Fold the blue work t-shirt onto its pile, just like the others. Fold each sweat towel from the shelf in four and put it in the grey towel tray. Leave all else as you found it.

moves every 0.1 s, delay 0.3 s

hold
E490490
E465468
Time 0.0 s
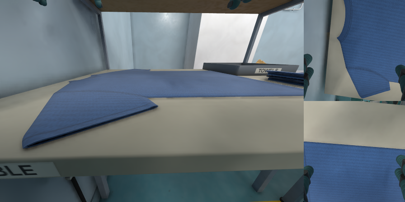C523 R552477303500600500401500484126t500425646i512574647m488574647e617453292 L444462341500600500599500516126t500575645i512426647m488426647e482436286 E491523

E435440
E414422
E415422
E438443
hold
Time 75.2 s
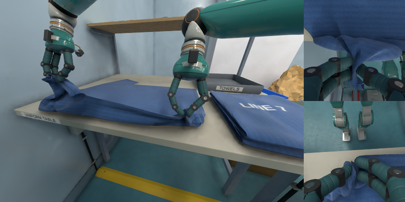C526 R523534305488588455403500526002t500490644i512510645m488509645e581480276 L424518334489590459597500474003t500510643i512490645m488490645e480460302 E514526

R502504509496500501500 L505509521
R503504509496500501500 L504509520501500500500
R503504509496500501500 L504510519502500500500
R502504509497500501500 L505511518
R502504508497499501500 L504511517502500499500
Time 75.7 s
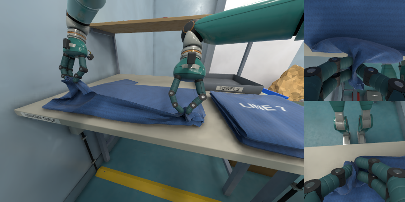C526 R525535309486584448403500526002t500490644i512510645m488509645e574481277 L427523345489590459597500474003t500510643i512490645m488490645e472463306 E514526

R502504507497499500500 L503511515503500499500
R502504506498500500500 L502511513
R502504505498500500500 L503511510
R501504505498500501500 L503509509502500499500
R500503504 L502507507
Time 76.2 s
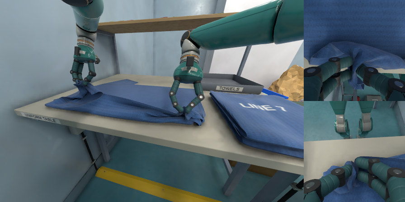C526 R526537313485581443403500525002t500490644i512510645m488509645e565481279 L429529354490592462597500474003t500510643i512490645m488490645e465467308 E514526

R501502502499500500500 L500505505
L501503503
R500501500
hold
L500500500
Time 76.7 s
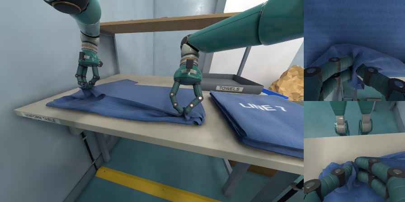C526 R526538315484579441403500525002t500490644i512510645m488509645e559480280 L430533357490593464597500474003t500510643i512490645m488490645e461469309 E514526

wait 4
R501500501501500500500t500510495i500492497 L500500501501499500500m500508497
R503500502502500500500t500504498i500496499m500497499 L500501502502499500500t500496498i500503499m500503499
R503500502502500499500t500495501i500505501m500505501 L501501503503500500500t500505501i500495501m500495501
R503500501503500499500t500492502i500507501m500508502 L501501503t500508502i500493501m500493501
R503499501503500499500t500486502i500512501m500513502 L501501503502500499500t500514502i500487501m500488501
R503499502503501500500t500493501i500506501m500506501 L500501502502499499500t500508501i500494501m500494501e501495500
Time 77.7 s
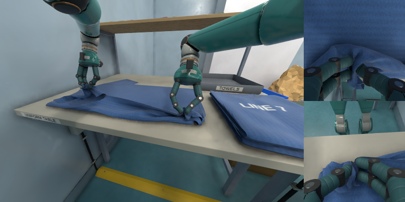C526 R527539316485580442403500525003t500490644i512510645m488510645e561480280 L431533358491593465597500475004t500510644i512490645m488490645e462469309 E514526

R503499502503500500500t500491500i500508500m500508500 L500501502503500499500t500509500i500491500m500492500
R503500501502500499500t500497500i500504500m500504500 L500501503t500503500i500496500m500496500
R503500502502500499500t500493500i500507500m500507500 L501501503502500500500t500506500i500493500m500493500
R502500502503500499500t500497500i500504500m500504500 L500501503502500500500
R502500501503500499500t500493500i500507500m500507500 L501501502503500499500t500507500i500493500m500493500
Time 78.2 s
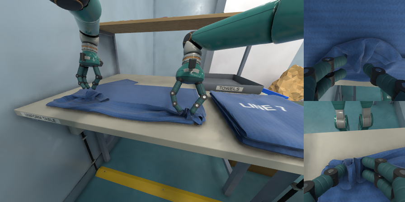C526 R528538316486583446403500525028t500476645i512522647m488522647e566480279 L431533359492595470597500475029t500524645i512478646m488478646e463467309 E514526

R503500501502500500500t500497500i500503500m500504500 L501501502t500504500i500496500m500496500
R503500502503500500500t500494500i500506500m500506500 L501501503502500500500t500505500i500495500m500495500
R503500502503500499500i500504500 L500501503502500500500
R503500501502500499500 L501501502503500499500
R503500501502500499500 L501501502
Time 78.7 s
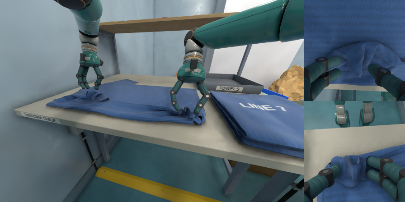C526 R530538317487586450403500526043t500470646i512529647m488530647e570480279 L431534361493596473597500475044t500531645i512470646m488470647e464467308 E514526

L501501502501500500500
R500500500501500500500
L500500500
hold
hold
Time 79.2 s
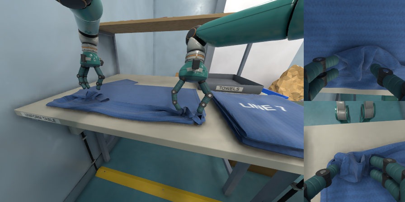C526 R531538318488588454403500525050t500466646i512533647m488533647e572480278 L432534362494597476597500475049t500534645i512467646m488468647e464467308 E514526

R500495500502500500500t500496500i500504500m500504500e506494500 L500495500502500499500t500504500i500496500m500496500
R500490500504500499500t500487500i500513500m500512500 L500490499503500499500t500513500i500487500m500487500
R500484499507500498500t500486500i500514500m500514500 L500484499505500499500t500514500i500485500m500485500
R499482499508500498500i500511500m500511500 L500482499506500499500t500511500
R500479500509500498500 L500479499506500498500
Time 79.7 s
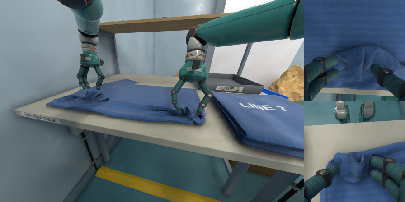C526 R531537318488589456403500525054t500464646i512535647m488535647e575477278 L432533362494597478597500475053t500536645i512465646m488466647e466465308 E514526

R499480499508500498500t500498500 L499480499506500498500
R499480499508500497500 L499480499506500499500
R500481500509500497500 L500480499506501499500e510483495
R500480500509500498500 L500479499506500498500
R500481499508500498500 L500480499505500498500
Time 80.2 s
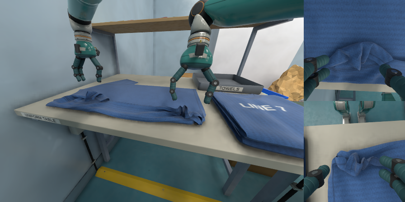C526 R531526318493596471403500525079t500451646i512548647m488548647e583472276 L431522362497599490597500475080t500549646i512452646m488452647e473458305 E514526

R499484499507500498500 L500484499504500499500
R499488500505500499500 L500487500504500499500
R500494500503500500500
R500498500 L500498500
hold
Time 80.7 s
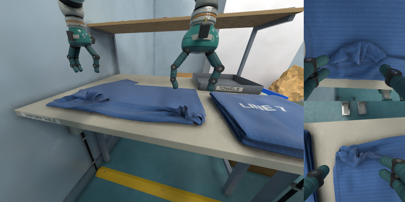C526 R531517318496599486403500525079t500451646i512548647m488548647e588466275 L431512362500600500597500475080t500549646i512452646m488452647e477451303 E514526

hold
R498502498500502499500t500509500i500492500m500492500 L500502496t500491500i500509500m500508500
R496503496500504499500t500513500i500488500m500488500e500498500 L500505491t500487500i500512500m500512500
R494505495501506499500i500488500m500488500 L499508487i500512500m500512500
R493505494502508499500t500511500i500488500m500488500 L499509485t500489500i500512500m500512500
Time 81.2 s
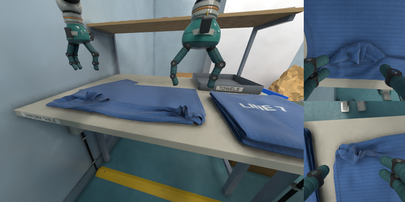C526 R530517318497599487404500527071t500455646i512544647m488544647e588466275 L431513361500600500597500475072t500545646i512456646m488456647e477450303 E514526

R491508493502509499500t500512500i500488500m500488500 L498511482t500489500i500512500m500512500
R491509492502510499500t500512500i500488500m500488500 L498513480t500488500i500512500m500512500e511500494
R491510492502511498500t500505500i500495500m500496500 L499514480t500496499i500503499m500503499e511502494
R491510492502512498500t500505499i500495499m500495499 L499513481t500497500i500502500m500503500e510505495
R492510493502511499500t500504500i500496500m500496500 L498514483t500496499i500502499m500503499e508506496
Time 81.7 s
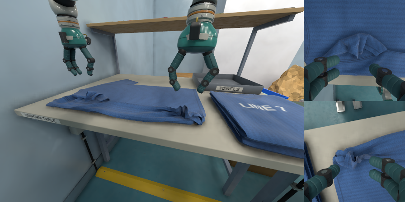C526 R526521314497599490409501541038t500472646i512528647m488527647e588467275 L430518353500600500597500475039t500528646i512473647m488472647e483452300 E514526

R493511494502511499500t500505499i500497499m500497499 L499514484t500490498i500507499m500508499
R494510494503511498500t500509497i500493498m500493498 L500514486t500499500i500501500m500501500
R494511494503511498500t500501500i500499500m500499500 L499514488t500495499i500504500m500504500
R495512495502511499500t500505499i500496500m500496500 L499514490t500504501i500499501m500498501
R497512496502511499500t500497501i500500501m500500501 L499514492t500503501
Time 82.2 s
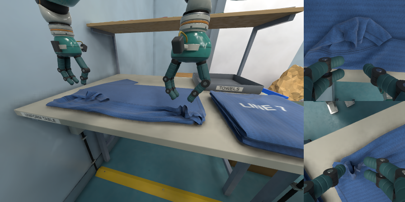C526 R522526311498600496419501559024t500480645i512521646m488521646e588470275 L430525343500600500597500475025t500520644i512478646m488479646e487454297 E514526

R498512497502509499500t500502500i500498500m500498500 L499514493
R498512497501507499500t500497501i500501500m500501500 L500514495m500499500
R499513497500505499500 L500515496
R499513498 L500515497
R500513498500502500500 L499515498
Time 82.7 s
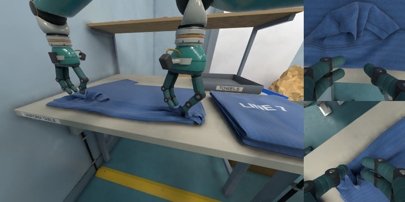C526 R520533309500600499431501573020t500482645i512519646m488519646e587474275 L429533339500600500597500475030t500524645i512477646m488477647e489459297 E514526

R500514498 L499514498e499505501
R500513499500502500500e500504499 L500512498e499504500
R500511499 L500511499e500505500
R500508500501501500500 L500509499e500505500
R500508500 L500507499e500504500
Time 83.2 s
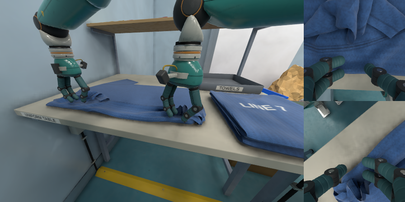C526 R520540308500600499435501576023t500479645i512520646m488520646e587477274 L429541338500600500597500475030t500524645i512477646m488477647e489462297 E514526

R500503500 L500502501
hold
hold
L500500500
hold
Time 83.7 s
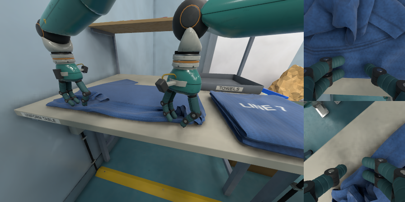C526 R520543308500600500435500576023t500479645i512520646m488520646e587479274 L429543338500600500597500475030t500524645i512477646m488477647e488464297 E514526

R502500501 L501500502
R503500502 L501500505
R504501503 L502500508
R505501504 L502500510501500500500
R506501505 L503500512
R506500506 L503501514502500500500
R507500506 L504501515
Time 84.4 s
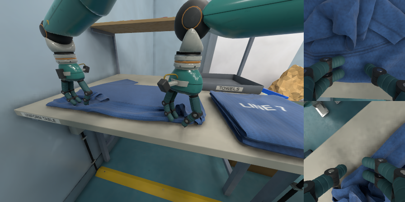C526 R522543309500600500435500576023t500479645i512520646m488520646e588479273 L430543341500600501597500475030t500524645i512477646m488477647e487465298 E514526

R509500507 L504500516502500500500
R509501507 L504500517
R509501507 L504500518502501499500
R509501507i500500501 L503500518502501499500
R509500508 L503500518502500500500e493498504
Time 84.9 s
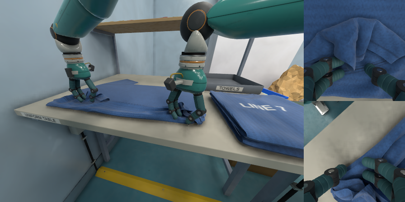C526 R526543312500600500435501576023t500479645i512520646m488520646e590478273 L432543349500600503597501475030t500524645i512477646m488477647e485466299 E514526

R510500508 L504501517502500500500
R510500508 L504500518
R510501508 L503500517502500499500
R509501509500501501500 L503500517
R509501508 L503500518503500500500
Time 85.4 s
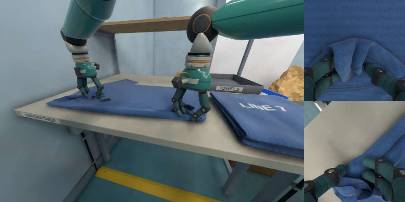C526 R531544316500600500435501576023t500479645i512520647m488520646e591478272 L434544359501600506597500474030t500524645i512477646m488477647e481466301 E514526

R510501508 L504500518504500499500
R510500509 L503500517504500499500
R510500509i500500499 L503500517504500499500
R510500509 L503500518504500499500
R510501509 L503500518504500499500
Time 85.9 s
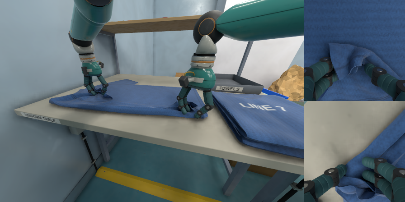C526 R536544321499600499436500577023t500479645i512520647m488520646e593478271 L436544368503599511597500474030t500524645i512477646m488477647e477467303 E514526

R510501509 L502500517504500499500
R510501509 L502500517504500499500
R511500510m500500501 L502500517504500499500e491499504
R511500510i500500501 L502500518505500499500e490499504
R511500510 L502500518505500499500
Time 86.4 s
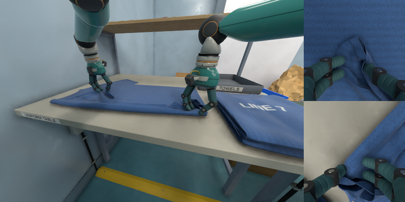C526 R541544326499600499436500577023t500479645i512520646m488520646e593478271 L438544378505598518597500474030t500524645i512477646m488477647e473469305 E514526

R510500510 L501500517504500499500
R509502509 L502501516503500499500
R509501509m500499500 L502500515503500499500
R508500508 L501500513503500499500
R507500507 L501499511503500499500
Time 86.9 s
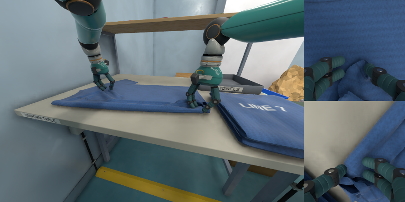C526 R547544331499600499436500577023t500479645i512520647m488520647e592478271 L439544388507596526597500474030t500524645i512477646m488477647e466470307 E514526

R506500505 L501499508502500500500
R504500504 L501500506502500500500
Rm500500499 L500500504
hold
R500501500
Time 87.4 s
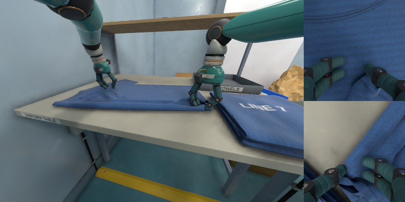C526 R551544334499600499436500577023t500479645i512520647m488520647e592477272 L440544393507595529597500474030t500524645i512477646m488477647e463471308 E514526

hold
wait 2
R500497500t500491500i500509499m500509500 L500496500t500509500i500491500m500492500
R500494500500499500500t500482500i500517500m500520500 L499491499499500500500t500517500i500483500m500483500
R500490500501498500500t500476500i500524500m500529500 L499486498t500523500i500477500m500477500
R499488500t500479500i500521500m500522500e502490501 L499483498498500500500m500482500
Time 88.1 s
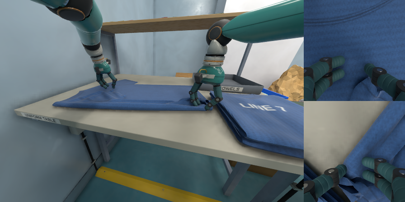C526 R551544334500600499436500577027t500478645i512521647m488522646e592477272 L439543393508595530597500474034t500526646i512475647m488475647e462471308 E514526

R499485500500499499500t500487500m500511500 L500480497497500501500
R498484500500498500500 L498478496
R498484499500496500500 L499477495498500500500i500498500
R498483498499493501500 L499476495498500500500e503483500
R495482498497490502500 L499476495498500500500e503483499
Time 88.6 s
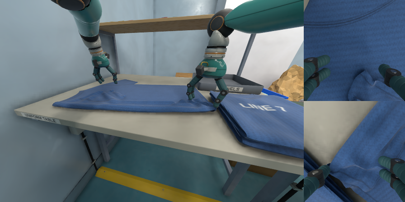C526 R550537335500600500433500575079t500451646i512547647m488548647e592473272 L439534392507596527597500474078t500548646i512453647m488453647e464466308 E514526

R493483498496488502500 L501476494498500500500e505484498
R490483497497487502500 L502476493
R488483495497487502500 L503477492499500501500
R485482494496487502500 L504477491498500501500
R483482493496487502500 L504476491
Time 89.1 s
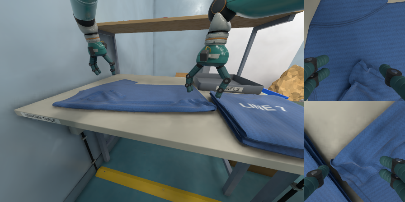C526 R547528333498600496421501561080t500451646i512548647m488548647e591469273 L439520389507597524597500474079t500549646i512452647m488452647e467457308 E514526

R481482492496487502500 L504476490
R479482491497486502500 L506476489498500500500
R480483492497487502500 L506478490
R481485492497489502500 L505480491e508485494
R484488493497492501500 L504484492499500500500
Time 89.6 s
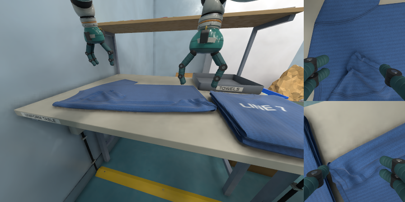C526 R538518329496599488408501539080t500451646i512548647m488548647e586465276 L441507383506597522597500474079t500549646i512452647m488452647e473450305 E514526

R488490495498494501500 L504488493
R493495498 L502494497
R498499500500499500500 L501498500
R500500500
hold
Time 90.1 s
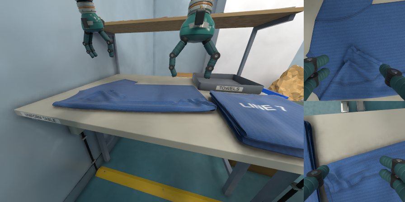C526 R530512326496599484403500526080t500451646i512548647m488548647e581462278 L443499380506598520597500474079t500549646i512452647m488452647e476445302 E514526

hold
R500500499 L500500499 B501500500
R499500498 L499500498 B502500500
R499500497 L499500497 B504500500
R499500496 L499500495 B505500500
R499501495 L499500494 B506500500
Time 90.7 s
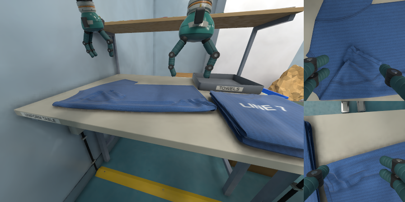C526 R530512326496599484403500526080t500451646i512548647m488548647e581462278 L443499380506598520597500474079t500549646i512452647m488452647e476445303 E514526

R498501493e505498498 L499501493 B507500500
R498500491 L498500492 B508500500
R498500491 L498500491 B509500500
R497500490 L497500490 B511500500
R497500489 L497500489 B512500500
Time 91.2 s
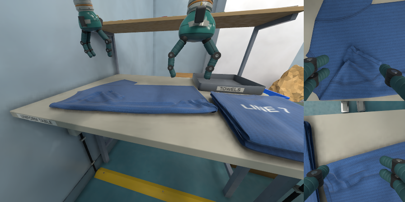C526 R526515328496599484403500525080t500451646i512548647m488548647e580464284 L439502382506598520597500475079t500549646i512452647m488452647e476447307 E514526

R497500488 L497500488 B513500500
R497500486 L497500486 B513500500
R496500486 L497500486 B514500500
R496500486 L497501485e507496495 B515500500
R496500485 L496500485e507494494 B516500500
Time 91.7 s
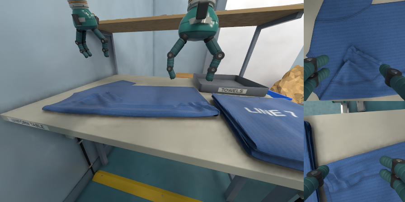C527 R529518322496599484403500525080t500451646i512548647m488548647e588469282 L442505375506598521597500475079t500549646i512452647m488452647e484449304 E514526

R496500485 L496500485 B516500500
R496500484 L496501484 B516500500
R496500483 L496500483 B517500500
R496500483 L496500483 B517500501
R495500484 L496500484 B517500501
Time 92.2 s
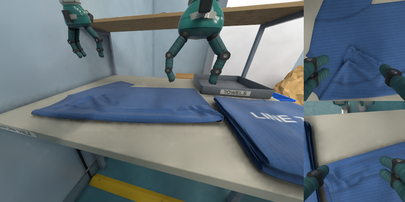C525 R524512314496599484403500525080t500451646i512548647m488548647e589464282 L437500368506598521597500475079t500549646i512452647m488452647e486442302 E514526

R495500484 L496500484 B517500500
R496500484 L496500483 B517500500
R496500484e504498498 L496500483 B516500500
R496500484e503497498 L496500485 B516500500
R496500484 L496500485 B516500500
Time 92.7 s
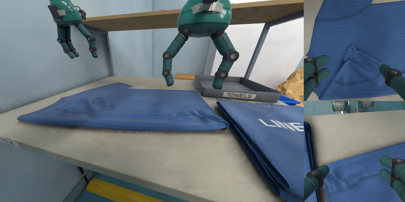C526 R520512308496599484403500524080t500451646i512548647m488548647e589464285 L432499361505598521597500476079t500549646i512452647m488452647e488440302 E514526

R496500486 L497500485 B515500500
R496501487 L497501486 B514500500
R496500487 L497500487e502496497 B513500500
R497500487 L497500488e501494497 B513500500
R497499488 L497500489 B512500500
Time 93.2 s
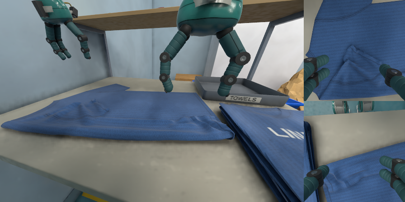C526 R520515296496599484403500525080t500451646i512548647m488548647e592467278 L433503349505598520597500475079t500549646i512452647m488452647e492443296 E514526

R497499490 L497500490 B511500500
R498500491 L498500490 B509500500
R498500491 L498500491 B508500500
R498500492 L498500493 B507500500
R498500494 L499500495 B506500500
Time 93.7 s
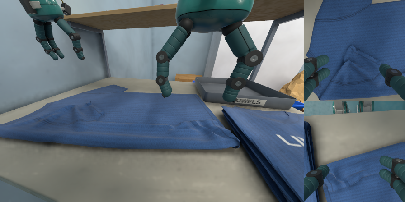C526 R519514289496599484403500526080t500451646i512548647m488548647e593466277 L432502343505598520597500475079t500549646i512452647m488452647e493440294 E514526

R499500496 L499500496 B505500500
R499500497 L499500496
B502500500
hold
hold
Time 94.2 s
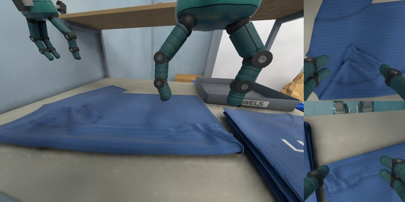C526 R517516285496599484403500525080t500451646i512548647m488548647e592468276 L430503339505598520597500475079t500549646i512452647m488452647e492441292 E514526

L500500500
R500500499
hold
hold
R501500506500503500500t500503500i500498500m500498500 L498502503500503500500t500498500i500502500m500501500
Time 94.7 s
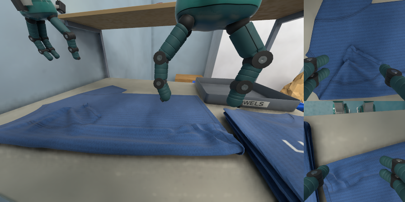C526 R516516285496599484403500525080t500451646i512548647m488548647e591468276 L430503338505598520597500475079t500549646i512452647m488452647e492441292 E514526

R502500512500506499500t500511500i500490500m500490500 L496503506499506501500t500490500i500510500m500510500
R502501517501508499500t500512500i500488500m500488500 L494505509499508501500t500488500i500512500m500512500
R503501521501510499500t500501500i500499500m500499500 L492507511499510501500t500499500i500501500m500501500
R504502525501512499500t500507499i500494499m500494499 L491509513499512502500t500493499i500505499m500505499
R504503528502514498500t500501500i500498500m500498500 L490510515499514502500t500499500i500502500m500502500
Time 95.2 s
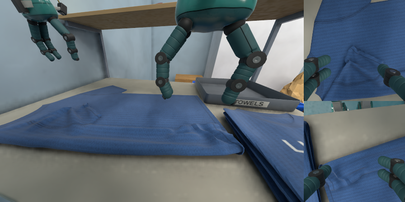C526 R517516289496599485405501532064t500459646i512540647m488541647e591468276 L428504340506598519595501467064t500541646i512460647m488460647e490442294 E514526

R504504529502516498500t500508499i500493499m500493499 L490511516498516502500t500492499i500507499m500507499
R504504529502516498500t500501500i500498500m500498500 L489513515498516502500t500499500i500502500m500502500
R504505527502516498500t500505500i500496500m500496500 L490514514499516503500t500495500i500503500m500504500
R504506526502516498500t500498501i500501501m500500501 L491514514499516503500t500502501i500500501m500500501
R504508524502516498500 L492514513499516502500t500502500e486507509
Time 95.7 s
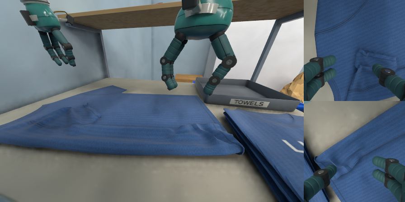C526 R519518305495599489419503559053t500465645i512535646m488535646e589468277 L422511349507599513581502441054t500535645i512465646m488465646e482446301 E514526

R503509523502517499500 L492515512498516502500i500499500m500499500e487507508
R503509522502517498500t500499500 L492516511498516502500t500501500
R503510520501516498500 L493517509499516502500
R502510518502516498500 L494517509499517503500
R503512516502516498500 L495518508498517503500
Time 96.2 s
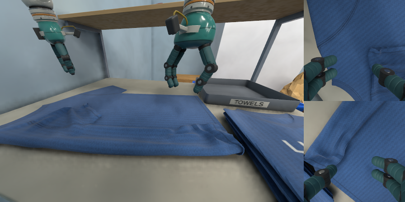C526 R521522317496600493439503579055t500463646i512535647m488535647e586469279 L419519355506599508561503421055t500537645i512465647m488465647e474451306 E514526

R503512515502516498500 L496518507498516502500
R502513514502516499500e495502502 L496518506499516502500
R502514512502516499500 L497519505499516502500
R502514510502517498500 L497519504498516503500
R501515508501517498500 L498519504498516503500e496510502
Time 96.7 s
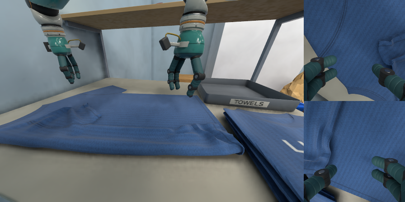C526 R522528326497600497465502594055t500463646i512535647m488535647e582471280 L416528359504600504534502406055t500537646i512464646m488465647e470458309 E514526

R501515507501516498500 L499519502499516502500
R502518506501514499500 L499519501499514501500
R501520504501512499500 L500520500500513501500
R501522503500510500500 L500519500500510500500
R501521502500508500500 L500516500500508500500
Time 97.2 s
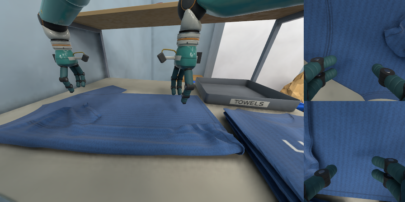C526 R523536330500600500495500600055t500463646i512535647m488535647e580475281 L415539360500600500505500400055t500537646i512464646m488465647e468464310 E514526

R501519501500507500500 L500513500500507500500
R500514500501505500500 L501510500500505500500
R500508500 L500506500
R500502500500501500500
hold
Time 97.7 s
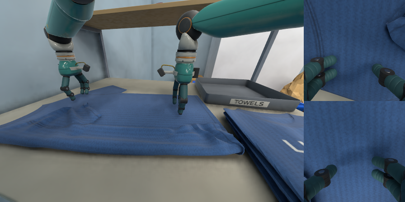C526 R524547331500600500510500599055t500463646i512535647m488535647e579480280 L415547360500600500490500401055t500537646i512464646m488465647e467470310 E514526

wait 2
L500500500
R500501500 L500501500
L500502500
R500502500
L500502500
R500502500
